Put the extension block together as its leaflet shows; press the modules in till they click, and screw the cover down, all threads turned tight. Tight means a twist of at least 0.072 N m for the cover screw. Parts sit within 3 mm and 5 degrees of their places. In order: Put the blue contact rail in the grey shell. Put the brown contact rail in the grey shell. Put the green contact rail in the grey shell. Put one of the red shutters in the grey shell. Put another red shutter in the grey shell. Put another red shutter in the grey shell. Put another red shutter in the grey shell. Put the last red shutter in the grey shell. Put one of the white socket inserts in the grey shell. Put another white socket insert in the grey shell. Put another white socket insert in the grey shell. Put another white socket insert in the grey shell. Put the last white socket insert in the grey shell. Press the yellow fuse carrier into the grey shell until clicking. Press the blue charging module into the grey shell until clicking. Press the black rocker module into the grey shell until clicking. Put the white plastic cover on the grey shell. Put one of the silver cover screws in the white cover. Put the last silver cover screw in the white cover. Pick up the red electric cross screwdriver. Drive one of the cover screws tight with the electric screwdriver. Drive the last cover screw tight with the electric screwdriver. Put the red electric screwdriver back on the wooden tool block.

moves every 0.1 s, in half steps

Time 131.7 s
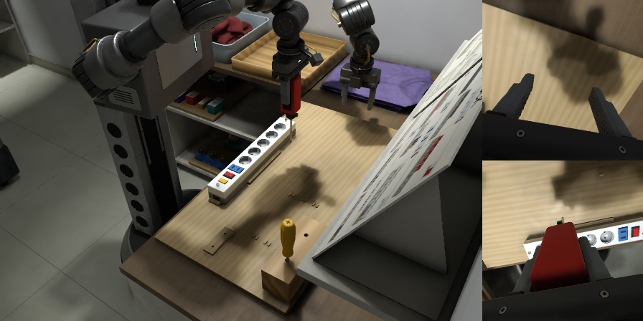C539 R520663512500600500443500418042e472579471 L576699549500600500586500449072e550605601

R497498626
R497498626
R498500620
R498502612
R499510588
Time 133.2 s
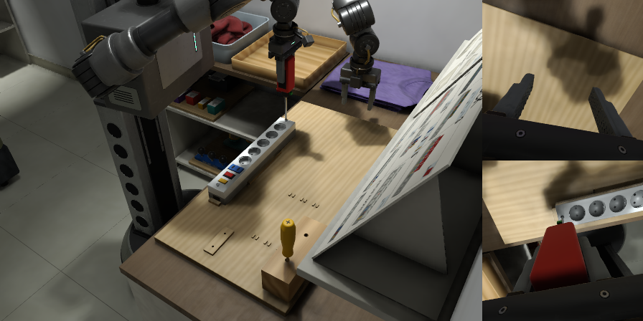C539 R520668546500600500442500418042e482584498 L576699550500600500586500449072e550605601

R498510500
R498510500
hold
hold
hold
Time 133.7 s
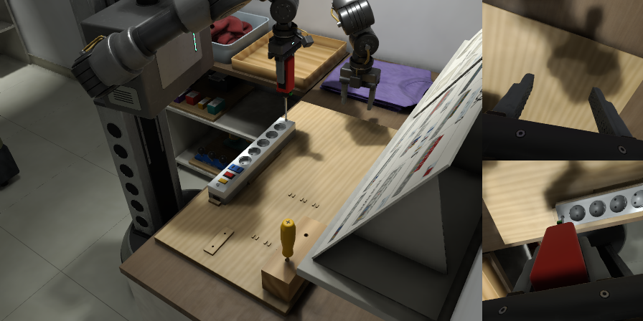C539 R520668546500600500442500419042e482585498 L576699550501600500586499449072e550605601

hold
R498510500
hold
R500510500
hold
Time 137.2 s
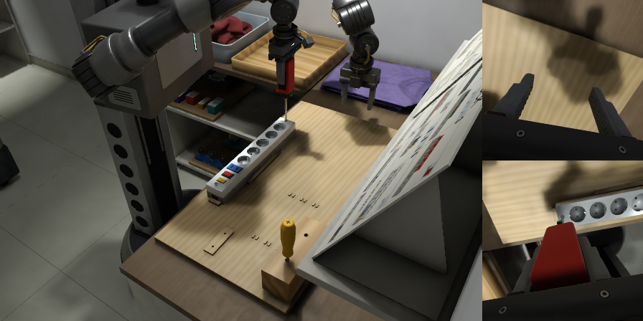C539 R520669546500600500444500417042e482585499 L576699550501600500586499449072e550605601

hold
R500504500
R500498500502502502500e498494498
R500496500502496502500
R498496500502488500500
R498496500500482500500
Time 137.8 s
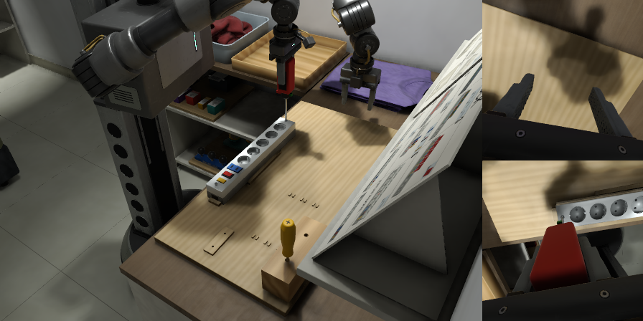C539 R520669546500600500448500415042e482584498 L576699550500600500586500449072e550604601

R498494500500482500500
R498488500500488500500
R498482500
R500484500500498500500
hold
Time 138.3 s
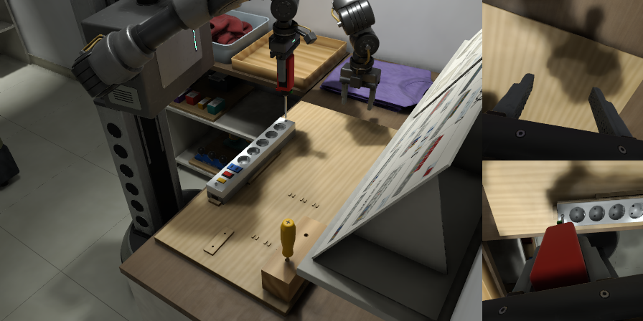C539 R520667546500600500454500411042e480582499 L576699550500600500586500449072e550604601

hold
hold
R498488498
R492478494
R481478475
R464488455500502500500
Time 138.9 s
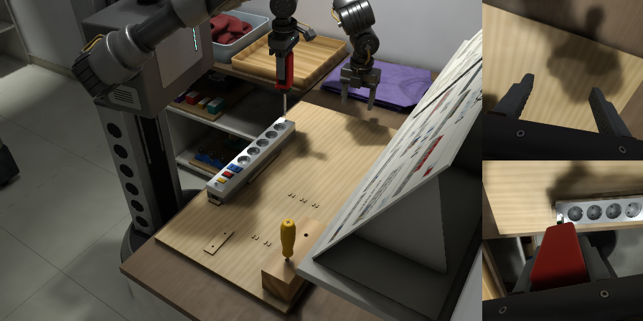C539 R518664545500600500454500411042e479580497 L576699550500600500586500449072e550604601

R447494428500504500500
R433498409500506500500
R426498399500506500500e460488384
R424498399500506502500e452490386
R424496399500506502500e446492392
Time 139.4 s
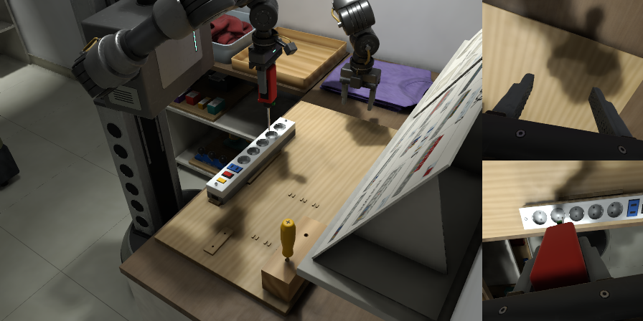C539 R505664527501600500451501413042e472578472 L576699549500600500586500449072e550605601

R424496401500506502500e440494394
R424498399500506502500e434496397
R424498399500506502500e428500401
R424498399500506500500e419502405
R424498399498506500500e411504409
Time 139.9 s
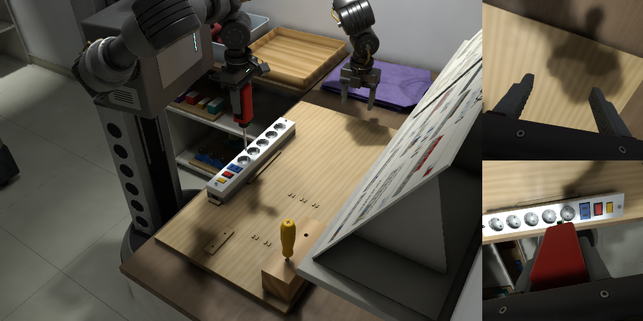C539 R488664503500600501447501415042e456578447 L576699549500600500586500449072e550605601

R424498399498506502500e405508410
R426498401500506502500e395500424
R431498411e392492440
R441498426500504500500e406498455
R462504451e443508470
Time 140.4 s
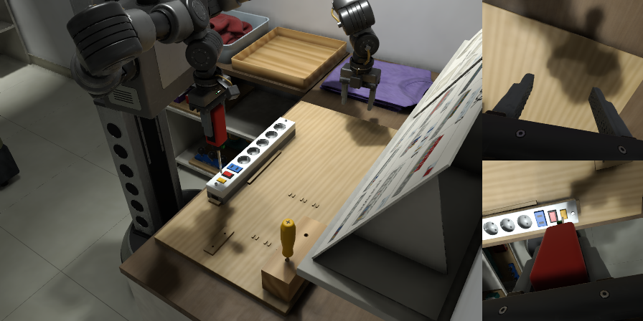C539 R469664478500600501443501418042e432578430 L576699549500600500586500449072e550605601

R481510473e475512481
R494510490e494506494
hold
hold
hold
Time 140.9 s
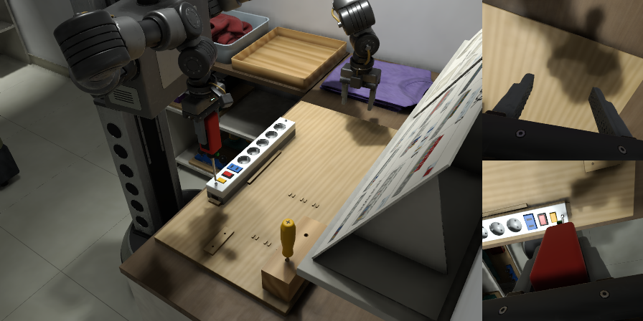C539 R467666474500600500443500418042e429580427 L576699550500600500586500449072e550605601

hold
R500502502
R500506502
R500512502
R500516500
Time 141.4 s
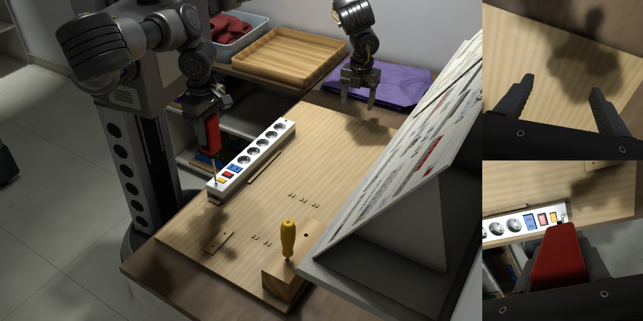C539 R467667475500600500443500418042e430581427 L576699549500600500586500449072e550605601

R498516500
R498512500
hold
R500512500
hold
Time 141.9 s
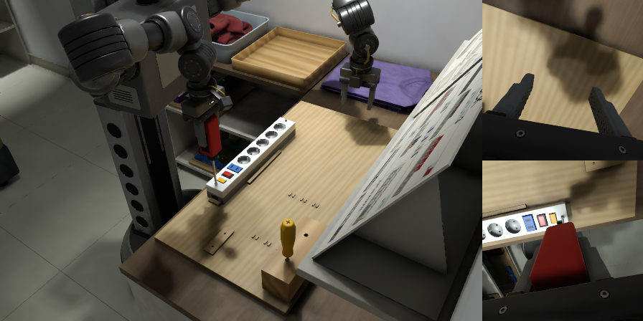C539 R466668475501600500443500418042e431581427 L576699550501600500586499449072e550605601

hold
hold
R500512498
hold
hold
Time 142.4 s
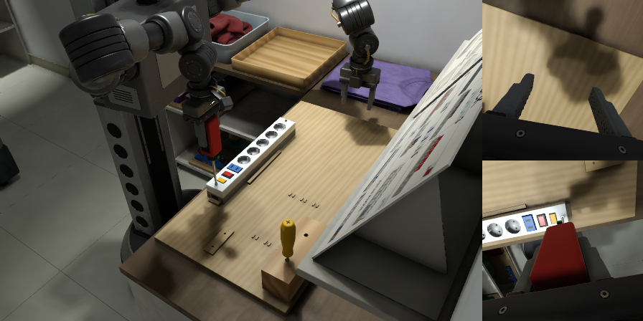C539 R467668475500600500443500418042e431581427 L576699550501600500586499449072e550605601

R498512500
hold
hold
R500512498
hold
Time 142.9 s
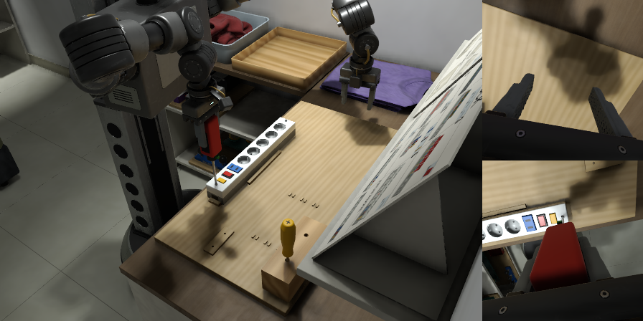C539 R466669475500600500443500418042e431581427 L576699550501600500586499449072e550605601

hold
hold
hold
hold
hold
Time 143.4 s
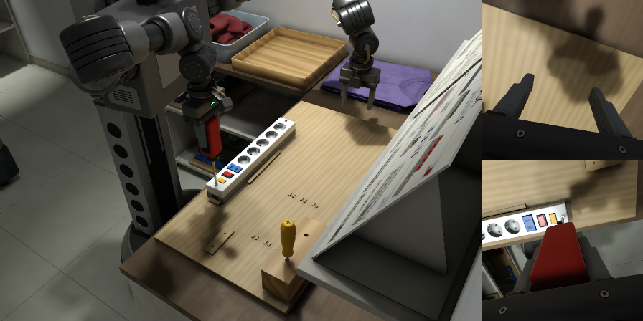C539 R467669475500600500443500418042e431582427 L576699550501600500586499449072e550605601

hold
R498510500
hold
R500510500
hold
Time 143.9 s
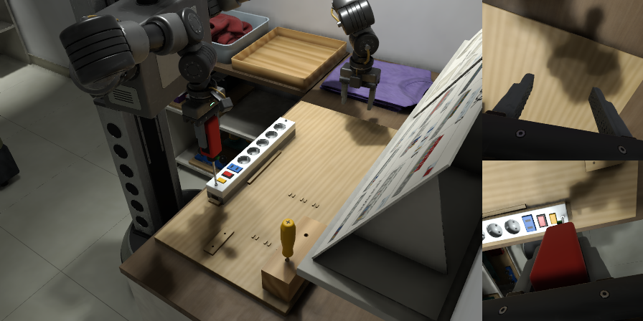C539 R466669475500600500443500418042e431582427 L576699550501600500586499449072e550605601

hold
hold
R498510498
hold
R498508500500502500500
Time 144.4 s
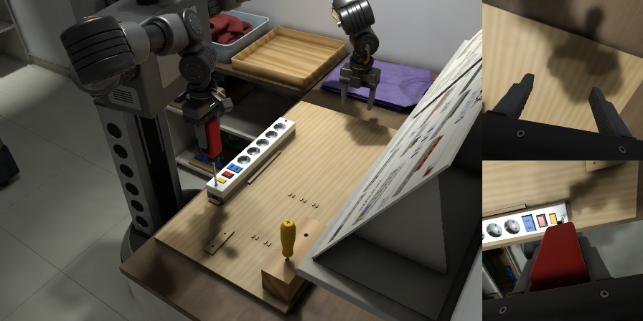C539 R467669475500600500443500418042e431582427 L576699550501600500586499449072e550604601

hold
R500510500
hold
hold
hold
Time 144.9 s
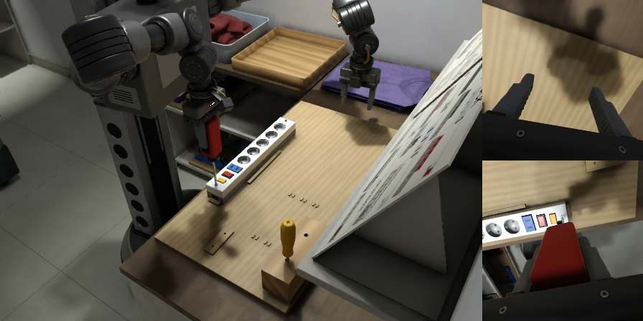C539 R467669475500600499443500418042e432582427 L576698550501600500586499449072e550604601

hold
hold
hold
hold
R498504498
R498498498502504500500
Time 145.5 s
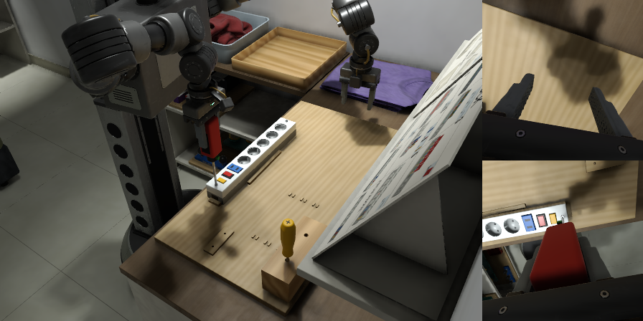C539 R467669475500600499444500417042e432582427 L576699550500600500586499449072e550605601

R498496498502496500500
R498496498502490500500
R500496500500482500500
R500494502500480500500
R500488502498486502500
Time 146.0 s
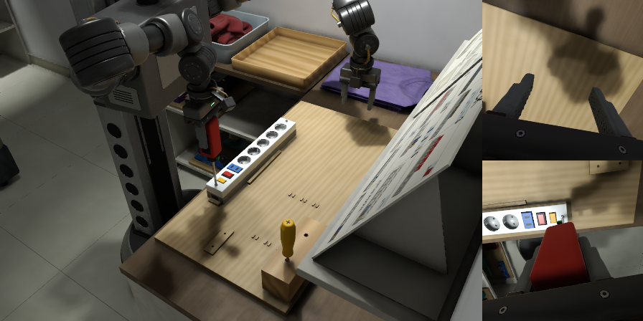C539 R466669474500600500452501412042e431582426 L576698549500600500586500449072e550604601

R500482500
hold
hold
hold
hold
R500498502
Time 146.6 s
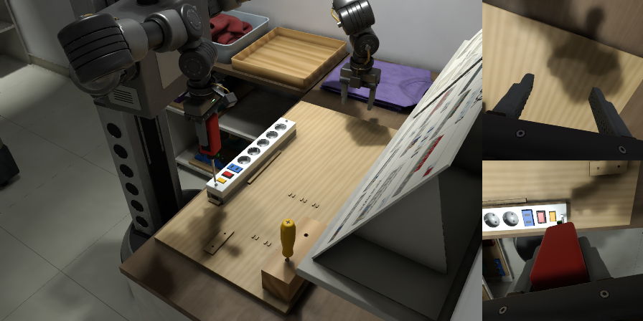C539 R467667474500600500454500411042e430581427 L576699549500600500586500449072e550604601

R500496502
R500484500
R504474496e482484503
R517472483500502498500e480478507
R533478467e486480509
